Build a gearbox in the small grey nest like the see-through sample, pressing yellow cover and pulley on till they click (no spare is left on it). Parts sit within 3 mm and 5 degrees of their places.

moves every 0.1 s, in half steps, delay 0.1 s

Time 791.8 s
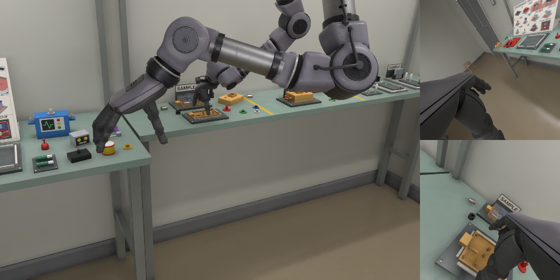C524 R496632626500600500456500590071t515488623i526605625m505543575r489540566l473537559e577542603 L466575418500600500599500517096t515512623i526395624m505394625r484394622l460398603e569543432

R500494500t500505501i499495501
R500486500t500508501i499492501
R499474502t500511501i499491500
R495466504t500511501i499490500
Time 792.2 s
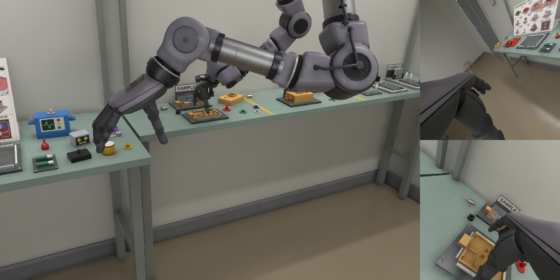C524 R496630626500600500456500590062t515493624i525598626m505543575r489540566l473537559e578541604 L466575418500600500599500517096t515512623i526395624m505394625r484394622l460398603e569543432

R476468511i499490496
R456474521t500504499i499490491
R442488529t500502496i499490487
R436502531t500505492i499491488
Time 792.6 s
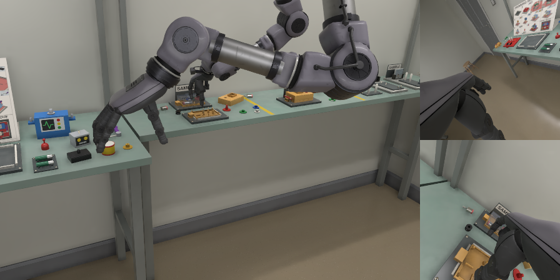C524 R489624629500600500456500590045t515503625i524583619m505543575r489540566l473537559e577541608 L466575418500600500599500517096t515512623i526395624m505394625r484394622l460398603e569543432

R434508531t500508489i499491493
R434508531t500509486i499491497
R435508533t500510490i500497499
R436508531t500510495i500497500
